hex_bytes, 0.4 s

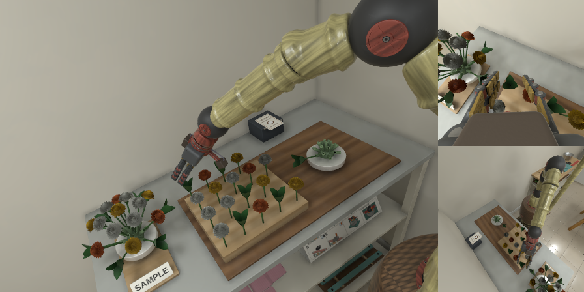R -234 576 678, -53 79 32, 50 -1 86, 58. Base. Camera 761, -12 59 80, 98 20 0

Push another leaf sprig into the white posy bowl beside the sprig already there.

6F97CD9567FA81A820900800800800
